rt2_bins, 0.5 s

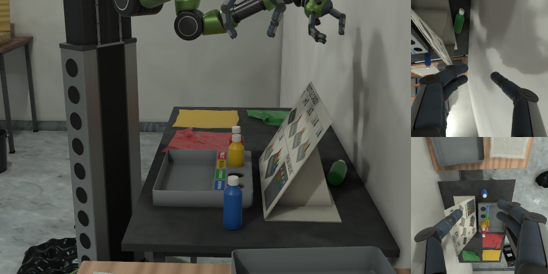R 721 -299 498, 0 0 -100, -77 -64 0, 61, tips 0 -40 146, 12 39 147, -12 39 147. L 583 344 407, 66 -38 -65, 69 64 33, 41, tips 0 29 146, 12 -28 146, -12 -29 146. Base. Camera 1379 -1267 654, -60 74 -32, 78 63 0

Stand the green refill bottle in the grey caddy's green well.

0 128 130 129 128 128 128 130 128 128 128 128 128 128 128 128 128 128 130 128 128 128 128 171 128 128 128 128 128 128 128 128 128 86 196 115
